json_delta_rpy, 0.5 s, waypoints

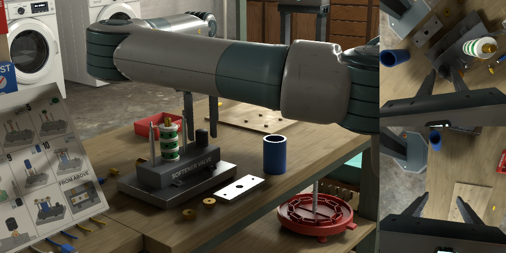R 504 -287 240, 0 0 -100, 100 -1 0, 90. L 580 41 98, 0 0 -100, 53 85 0, 46. Base. Camera -238 949 538, 65 -69 -32, -74 -68 -4

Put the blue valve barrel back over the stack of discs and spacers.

{"right": {"position": {"x": 0.8, "y": -0.3, "z": -0.3}, "rotation": {"roll": 0.3, "pitch": -0.1, "yaw": -0.3}}, "left": {"position": {"x": 1.0, "y": 0.3, "z": 51.0}, "rotation": {"roll": 0.1, "pitch": 0.0, "yaw": 0.2}}, "base": {"forward": 0.0, "left": 0.1, "turn_left": 0.0}}
